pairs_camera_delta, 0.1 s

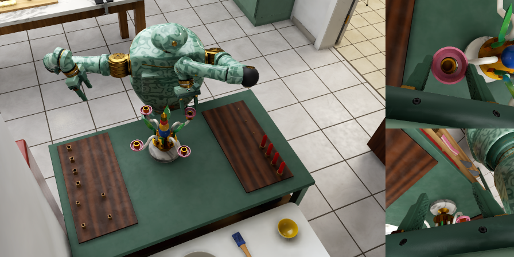R -487 -168 1736, 30 62 72, 11 -78 62, 70. L -14 -85 1765, 11 92 39, -94 22 -25, 54. Base. Camera 1509, 4 -63 -78

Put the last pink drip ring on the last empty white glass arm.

R: position x=+0 y=+0 z=+0 | L: position x=+0 y=+1 z=+3 grip=-10
